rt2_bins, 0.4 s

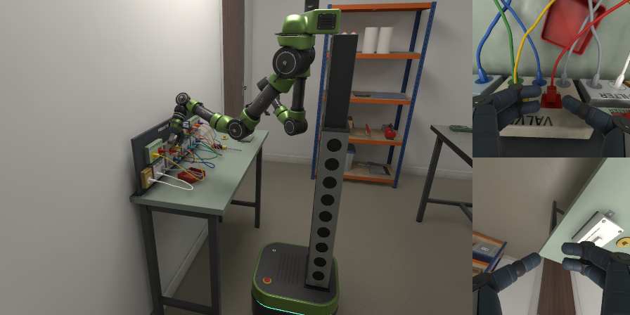R 260 -511 1053, 12 -30 -95, 83 55 -7, 26, tips 0 -22 129, 12 21 131, -12 21 131. L 656 121 1007, 14 -1 -99, 5 100 0, 26, tips 0 22 129, 12 -21 131, -12 -21 130. Base. Camera -25 1471 1544, 24 -90 -37, -97 -26 0

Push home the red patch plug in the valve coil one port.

0 127 126 128 129 128 126 202 128 128 128 128 128 128 128 128 128 128 128 128 128 128 128 203 128 128 128 128 128 128 128 128 128 128 128 128
